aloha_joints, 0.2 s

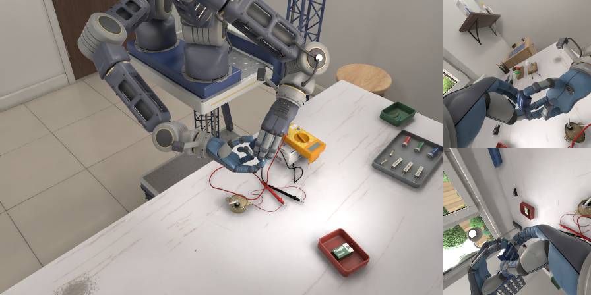R joints -30 82 54 74 74 36 19, 421 548 219, -46 67 58, -11 60 -79, 45, tips 13 13 105, 20 71 105, 5 70 105, -9 34 56. L joints 34 47 -65 117 -81 -84 65, 415 560 227, 29 -12 -95, -87 -46 -20, 21, tips 13 -23 105, 17 -56 105, 3 -57 105, -11 -51 103. Torso joints 527. Camera 914 975 791, -51 -56 -66, -73 68 -1
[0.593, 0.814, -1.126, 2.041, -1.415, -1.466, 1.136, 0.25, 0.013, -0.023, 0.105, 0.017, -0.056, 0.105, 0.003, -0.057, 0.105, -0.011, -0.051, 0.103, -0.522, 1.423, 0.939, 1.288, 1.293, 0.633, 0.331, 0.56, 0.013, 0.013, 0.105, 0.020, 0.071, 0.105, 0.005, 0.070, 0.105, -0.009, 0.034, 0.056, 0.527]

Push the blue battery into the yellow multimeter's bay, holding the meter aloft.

[0.593, 0.814, -1.126, 2.042, -1.415, -1.466, 1.136, 0.06, 0.014, -0.046, 0.097, 0.017, -0.043, 0.101, 0.004, -0.046, 0.101, -0.011, -0.051, 0.103, -0.522, 1.424, 0.939, 1.288, 1.293, 0.632, 0.331, 0.31, 0.016, 0.046, 0.095, 0.019, 0.053, 0.103, 0.004, 0.053, 0.101, -0.009, 0.034, 0.053, 0.527]
